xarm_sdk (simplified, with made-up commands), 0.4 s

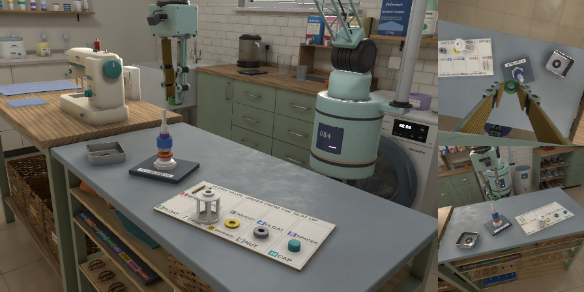R 908 -48 254, 0 1 -100, 5 -100 -1, 38. Camera 1529 843 477, -63 -70 -33, -75 66 3
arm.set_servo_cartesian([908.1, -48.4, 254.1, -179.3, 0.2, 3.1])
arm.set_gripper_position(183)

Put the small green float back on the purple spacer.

arm.set_servo_cartesian([927.2, -80.8, 237.2, -179.9, -0.4, 3.0])
arm.set_gripper_position(155)
